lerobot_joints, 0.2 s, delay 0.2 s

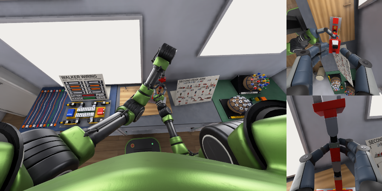R joints -6 -18 98 134 -23 -49, 566 -197 1021, 94 -30 14, -31 -95 0, 15, tips 0 -15 144, 12 17 146, -12 18 146. L joints -42 42 87 -15 -91 -161, 575 -182 1165, 0 0 -100, 95 -30 0, 30, tips 0 25 146, 12 -23 147, -12 -23 147. Torso joints 715. Base. Camera 99 -8 1703, 49 -4 -87, -8 -100 0
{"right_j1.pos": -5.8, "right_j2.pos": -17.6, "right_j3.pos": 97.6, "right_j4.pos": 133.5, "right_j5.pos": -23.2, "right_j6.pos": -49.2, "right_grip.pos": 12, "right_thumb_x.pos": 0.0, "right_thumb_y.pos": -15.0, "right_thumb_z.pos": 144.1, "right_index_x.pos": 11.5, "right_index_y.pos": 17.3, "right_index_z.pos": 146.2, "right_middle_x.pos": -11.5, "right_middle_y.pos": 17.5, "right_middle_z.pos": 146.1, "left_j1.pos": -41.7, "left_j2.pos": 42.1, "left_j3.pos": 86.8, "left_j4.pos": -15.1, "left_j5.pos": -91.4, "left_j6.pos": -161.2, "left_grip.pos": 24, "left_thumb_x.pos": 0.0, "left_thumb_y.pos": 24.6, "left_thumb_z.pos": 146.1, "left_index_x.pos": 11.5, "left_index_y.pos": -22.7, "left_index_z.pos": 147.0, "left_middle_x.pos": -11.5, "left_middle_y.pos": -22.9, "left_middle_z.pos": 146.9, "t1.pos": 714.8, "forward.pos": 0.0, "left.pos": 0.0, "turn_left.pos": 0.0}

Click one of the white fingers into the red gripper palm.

{"right_j1.pos": -5.8, "right_j2.pos": -17.7, "right_j3.pos": 97.6, "right_j4.pos": 133.3, "right_j5.pos": -23.3, "right_j6.pos": -49.0, "right_grip.pos": 0, "right_thumb_x.pos": 0.0, "right_thumb_y.pos": 13.2, "right_thumb_z.pos": 128.0, "right_index_x.pos": 11.5, "right_index_y.pos": -10.4, "right_index_z.pos": 132.4, "right_middle_x.pos": -11.5, "right_middle_y.pos": -8.8, "right_middle_z.pos": 133.5, "left_j1.pos": -41.6, "left_j2.pos": 39.5, "left_j3.pos": 84.5, "left_j4.pos": -15.1, "left_j5.pos": -86.6, "left_j6.pos": -160.1, "left_grip.pos": 24, "left_thumb_x.pos": 0.0, "left_thumb_y.pos": 25.2, "left_thumb_z.pos": 146.3, "left_index_x.pos": 11.5, "left_index_y.pos": -22.8, "left_index_z.pos": 147.0, "left_middle_x.pos": -11.5, "left_middle_y.pos": -23.1, "left_middle_z.pos": 146.9, "t1.pos": 714.9, "forward.pos": 0.0, "left.pos": 0.1, "turn_left.pos": 0.0}
